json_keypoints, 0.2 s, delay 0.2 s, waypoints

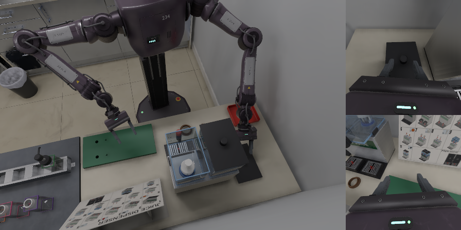R 440 -315 188, 74 14 -66, 18 -98 0, 74. L 718 225 72, 74 -23 -63, -30 -96 0, 52. Base. Camera 856 -222 1068, -44 16 -88, 39 92 -2
{"right": {"points": [351.1, -331.8, 267.0, 431.4, -268.5, 188.4, 448.8, -361.3, 188.2]}, "left": {"points": [628.9, 252.7, 147.2, 707.6, 191.0, 71.8, 728.9, 259.6, 72.0]}, "base": [0.0, 0.0, 0.000]}

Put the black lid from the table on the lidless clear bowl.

{"right": {"points": [350.9, -332.0, 266.6, 431.2, -268.7, 188.0, 448.6, -361.5, 187.7]}, "left": {"points": [649.4, 245.9, 122.1, 727.6, 184.2, 46.2, 748.9, 252.8, 46.4]}, "base": [0.0, 0.6, 0.000]}
